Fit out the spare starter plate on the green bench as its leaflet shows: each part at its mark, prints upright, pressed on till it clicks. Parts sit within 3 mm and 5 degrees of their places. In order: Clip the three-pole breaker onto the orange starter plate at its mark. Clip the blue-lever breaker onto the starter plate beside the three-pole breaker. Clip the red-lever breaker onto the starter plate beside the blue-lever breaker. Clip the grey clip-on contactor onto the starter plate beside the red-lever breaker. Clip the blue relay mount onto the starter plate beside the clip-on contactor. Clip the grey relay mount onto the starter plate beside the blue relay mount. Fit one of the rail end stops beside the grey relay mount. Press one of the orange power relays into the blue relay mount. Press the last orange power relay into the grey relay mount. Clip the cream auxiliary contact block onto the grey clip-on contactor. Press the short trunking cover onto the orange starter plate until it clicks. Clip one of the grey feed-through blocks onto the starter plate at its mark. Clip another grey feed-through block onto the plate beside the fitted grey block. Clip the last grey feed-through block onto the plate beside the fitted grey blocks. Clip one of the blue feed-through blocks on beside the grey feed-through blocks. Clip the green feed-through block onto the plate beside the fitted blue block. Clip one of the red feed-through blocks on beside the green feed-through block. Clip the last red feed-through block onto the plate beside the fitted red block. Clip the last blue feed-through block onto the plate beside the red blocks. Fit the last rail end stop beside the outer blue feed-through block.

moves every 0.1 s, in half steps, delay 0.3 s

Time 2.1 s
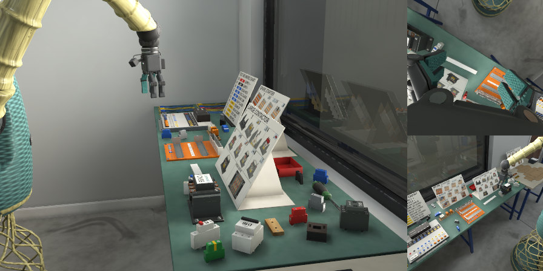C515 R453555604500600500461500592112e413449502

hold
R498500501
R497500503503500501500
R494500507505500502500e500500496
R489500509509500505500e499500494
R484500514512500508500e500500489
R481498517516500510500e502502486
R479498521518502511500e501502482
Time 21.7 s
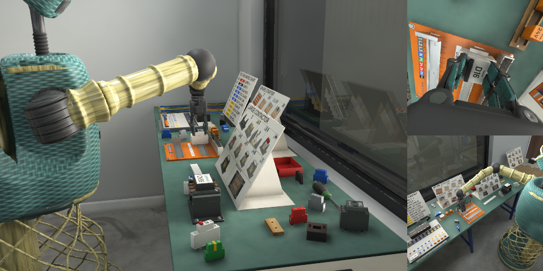C515 R492618708500600500599500514044e496529592

hold
R502498499500500500514
hold
R500498500
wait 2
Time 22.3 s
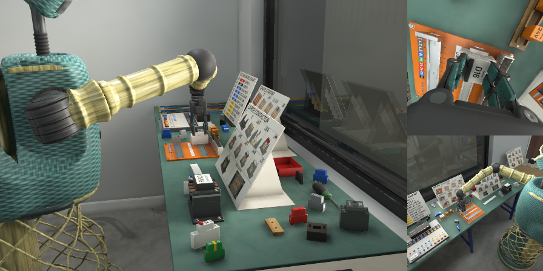C515 R492618708500600500599500514056e496528592

hold
R500486500
R500474500
R499464498
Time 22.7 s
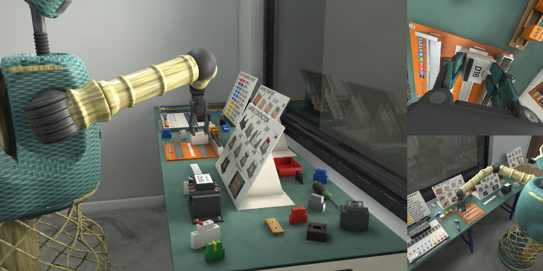C515 R492618708500600500599500514058e496528592

R499464492
R501472473
R499482450500500500526
R499488421
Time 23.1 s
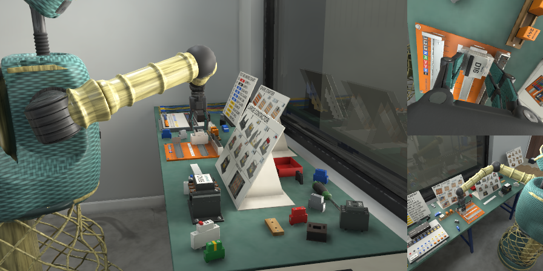C515 R492611708500600500599500514059e496525591

R499490402
R500490393
R499492391
R498494389
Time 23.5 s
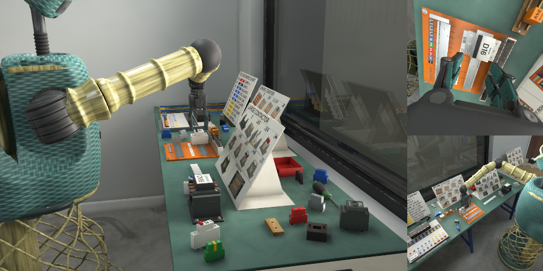C515 R492608692501600501599499514059e502518577

R498496389
R498498389
R500498388498504501500
R498498389498506501500
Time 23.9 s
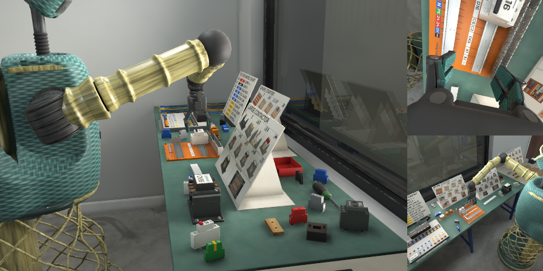C515 R492607669501600501599499514085e509512555

R498496389498506501500
R498498389496508502500
R500500388496510502500
R499500391498510501500
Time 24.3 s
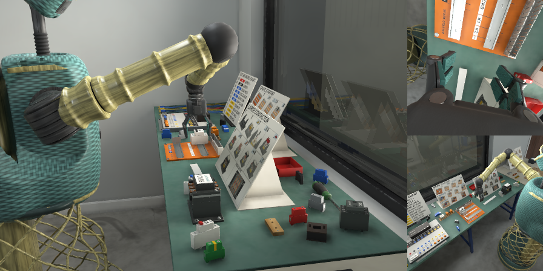C515 R491606642501600501600499510085e511507533

R498502389498510501500
R498502389498510501500
R498502389498508501500
R498502389498508501500
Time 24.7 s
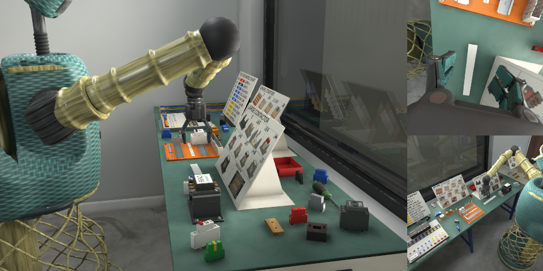C515 R491606618501600501600499502085e510504510

R496502390498508501500
R496502390498506501500
R499500391498506501500
R501502390e457526381
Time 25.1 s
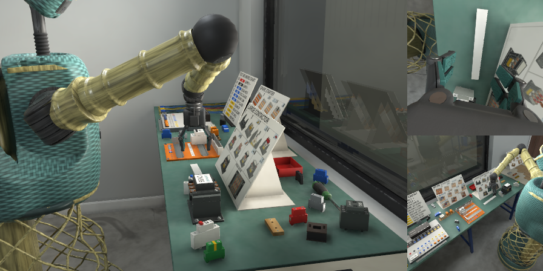C515 R490607597500600501600500497085e505504486

R501504390e452534379
R499508391
R499510402
R499514435
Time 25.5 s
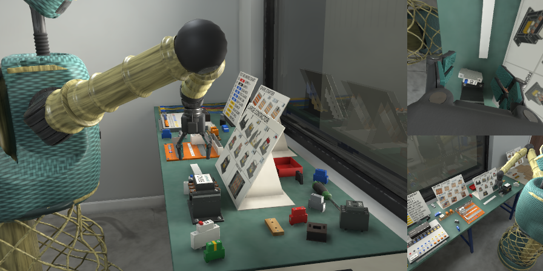C515 R490607573500600501600500495085e496510460

R500512471
R502508495
R503504501
R500500500
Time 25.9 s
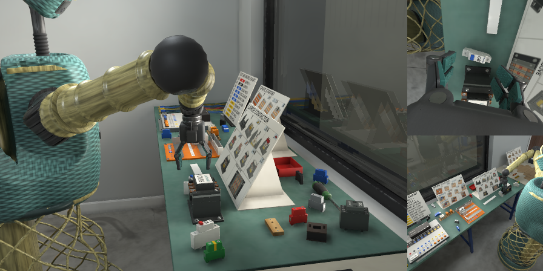C515 R489610558500600501600500495085e488515444

hold
hold
hold
hold
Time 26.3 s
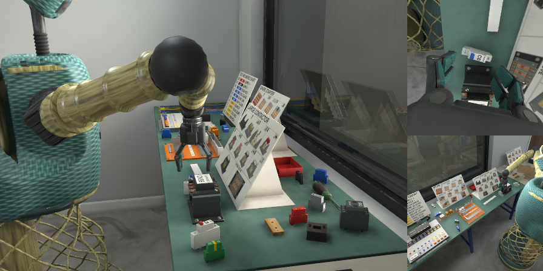C515 R490610558500600500600500495085e488515444

R500508500500500500478
R500518500
R500530500
R500536500500498500500
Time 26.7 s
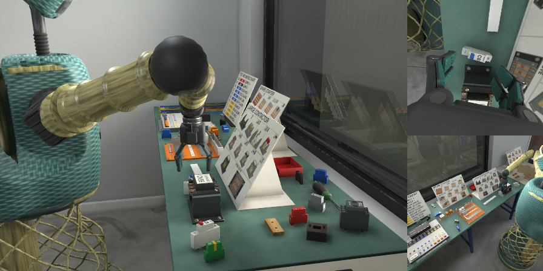C515 R490611558500600500600500495084e488516444

R500536500
R501528502500500500490
R499520503
R498514501500500500481
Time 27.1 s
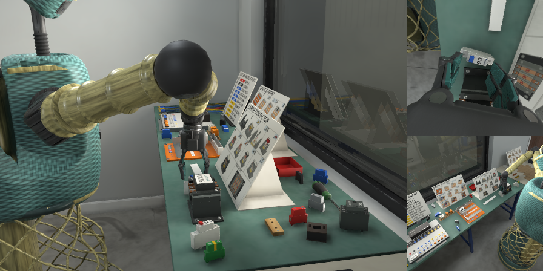C515 R490619558500600500600500496059e490518446

R500508500
R500504500
hold
hold
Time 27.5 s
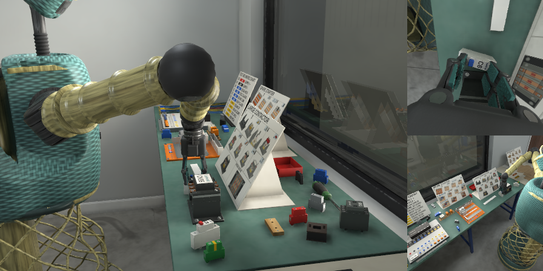C515 R490621558500600500600500496044e491519447

R500492500e498504495
R501478502
R501464508
R501454522
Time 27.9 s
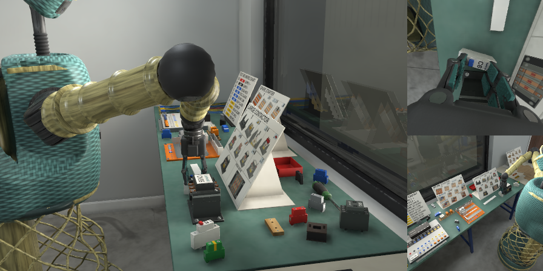C515 R490620558500600500600500496044e491519446

R503446545
R505442570
R506444587500498500500
R505446594500496500500e533458588
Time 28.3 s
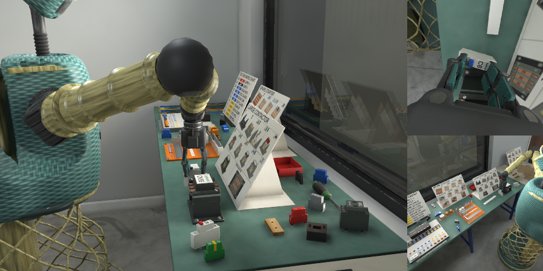C515 R490611563500600500600500496044e492514450

R505450599
R504456601502496499500
R503462604502494499500
R501466605502494499500
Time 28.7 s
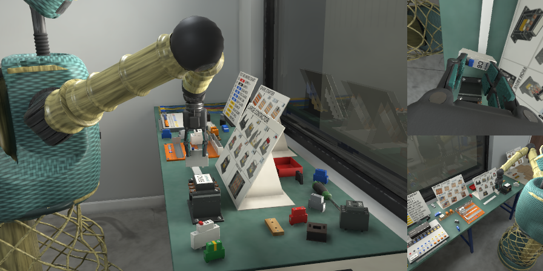C515 R492599583500600499600500497044e499504470

R500470606502494499500
R500476606502494499500
R500484607500494500500e518496604
R499490610500494500500
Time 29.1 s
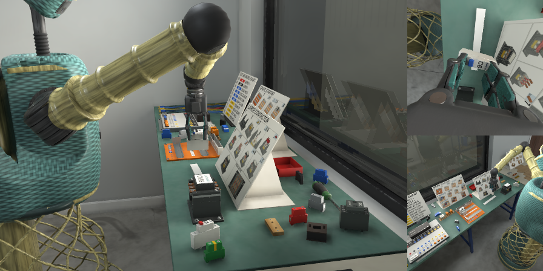C515 R492592605500600499600500502044e503497492

R499496610502494499500
R499500610502494499500
R499508608502494499500
R500516607502494499500
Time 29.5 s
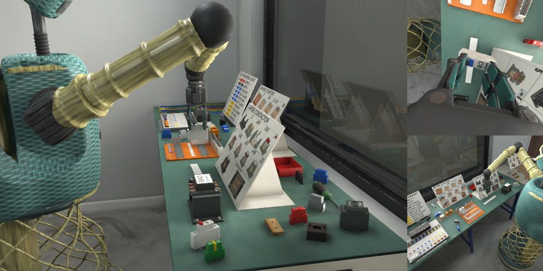C515 R492589629500600499600500506044e506496516

R502522607502496499500
R504528606502496499500
R503532604502496499500
R504538601502496499500
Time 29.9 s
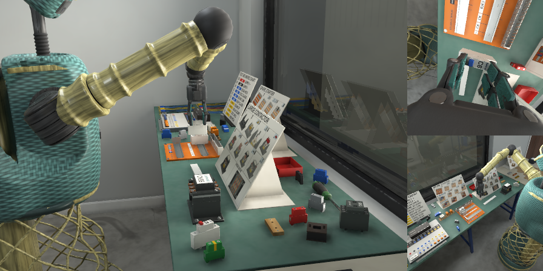C515 R492592653500600499599500510044e507499539

R507544598502496499500
R508550595502496499500
R508552586
R509550573
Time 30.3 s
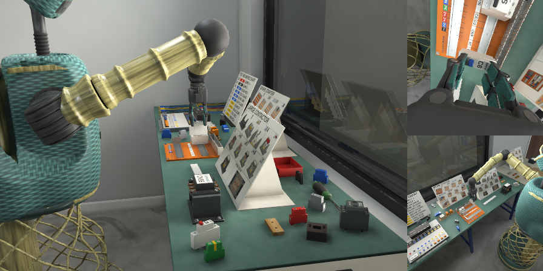C515 R493600675499600499599501513044e505508561

R508542547
R506530524
R503514507
hold
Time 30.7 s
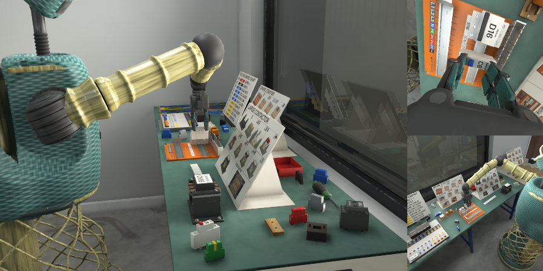C515 R494611691499600499599501514044e502518577

hold
hold
hold
hold
hold
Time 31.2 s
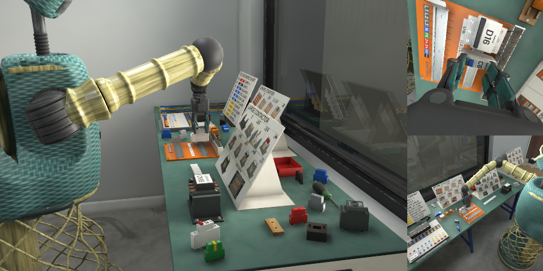C515 R494613692500600500599500514044e502519578

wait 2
R500504504
R498510510502502499500
R497512512
R499510512
R499512507
R500514504
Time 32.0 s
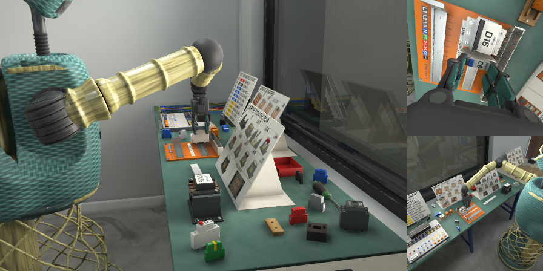C515 R494615694500600500599500513044e502520579

R499514503
R500516500
R499518498499500498500
R499522498497500499500
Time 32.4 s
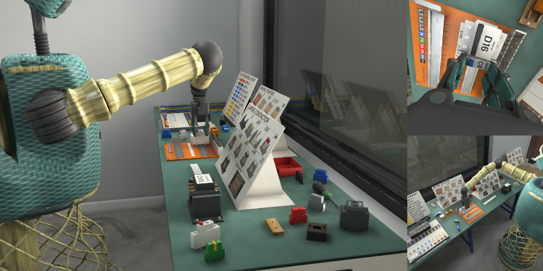C515 R494617695500600501599500513044e502522581

R500528500
R499532498
R501534497
hold
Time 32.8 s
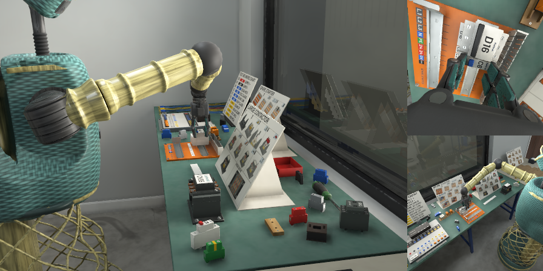C515 R494618695500600501599500514044e502523581

R501534497495500498500
hold
R499532498
R500520500497500499500
R500508500500500500500
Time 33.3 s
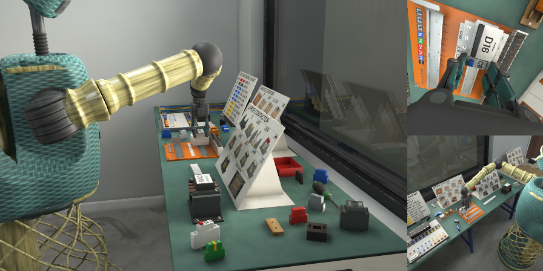C515 R494618695500600501599500514044e502523581

R500500500
R500496500
hold
hold
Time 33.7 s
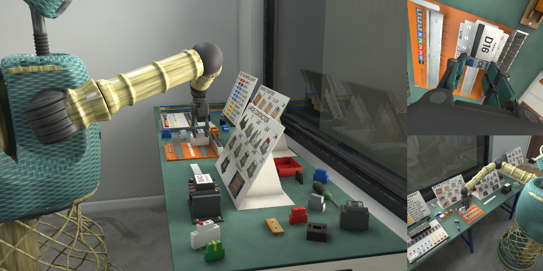C515 R494618695500600501599500514044e502523581

R500496500500500500514
hold
hold
hold
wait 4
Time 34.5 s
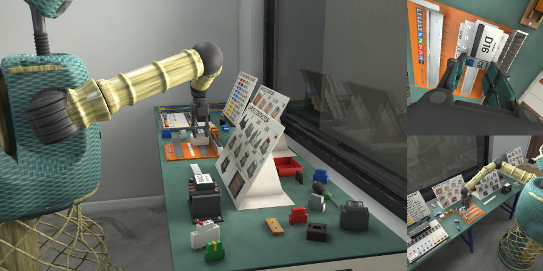C515 R494618695500600501599500514049e502522581

hold
hold
R500488500
R500474500
R499464498
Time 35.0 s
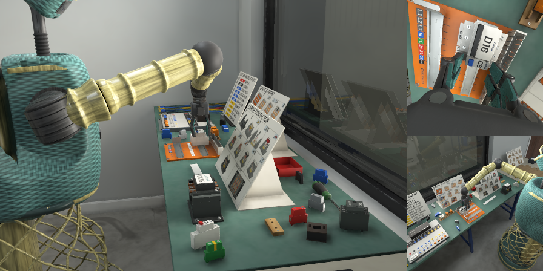C515 R494617695500600501599500514058e502522581

R499462492
R499472474
R499484450500500500527
R502490422
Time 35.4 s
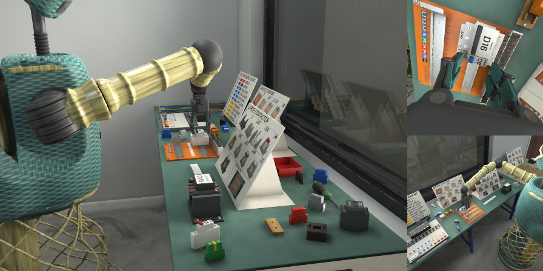C515 R494612695500600501599500514058e501519579

R502490403
R501492392
R501494390
R501496390498496501500
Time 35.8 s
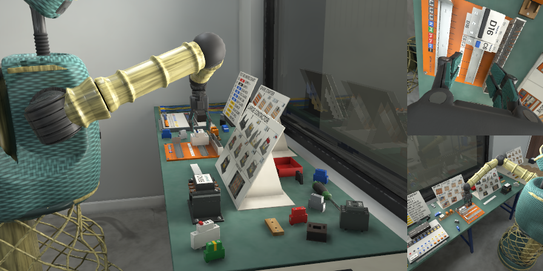C515 R494608682501600501599499514084e506513565

R503494391498494501500
R505492390498492501500
R505492390498490501500
R505492390498490501500
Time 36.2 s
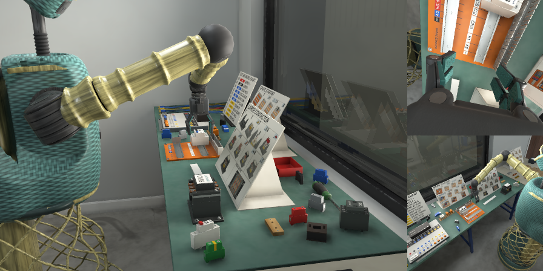C515 R494607656501600502599499516085e510508543

R505490390498488501500
R505490390498488501500
R508490391498488501500
R509488393498488501500
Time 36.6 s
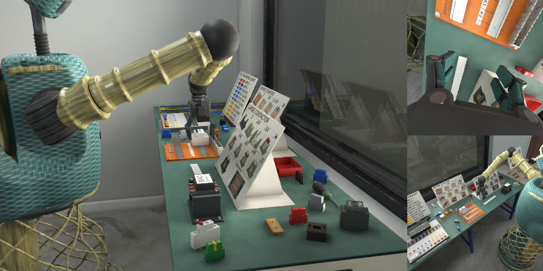C515 R495605635501600502597499522085e511505519

R508488391498488501500
R510488390496486502500
R508488391496486502500
R509488393498488501500
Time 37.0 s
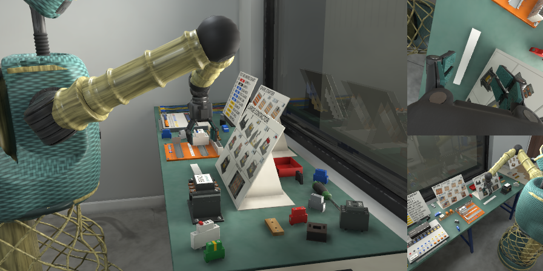C515 R497603611501600502595499531085e508505495

R508490391497488499500
R509492388497488499500
R508492391498488501500e450532384
R508494391498488501500e445542384
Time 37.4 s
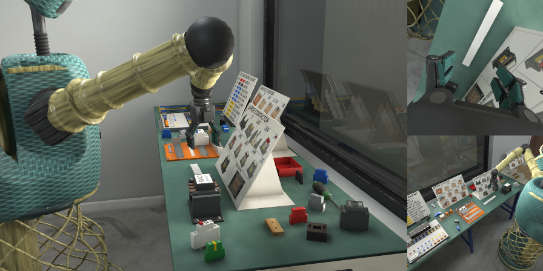C515 R498600588500600501592499540085e500507469

R508494391497490499500
R505496390497492499500
R505498390498492501500
R505502390
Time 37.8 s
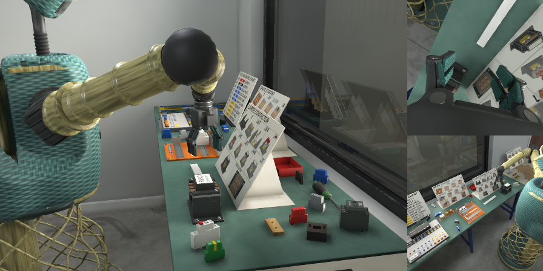C515 R500599564500600501588499548085e488515444

R505504390
R503506391
R503506391
R503508391
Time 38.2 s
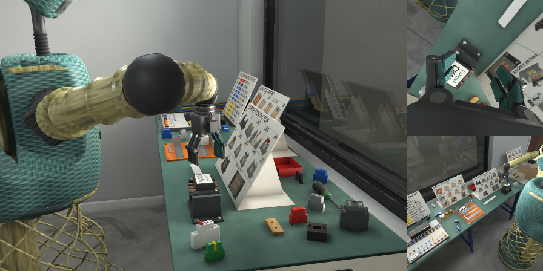C515 R501599540500600502585499552085e470528421

R503512391
R501514392496500500500
R501516392
R501518392
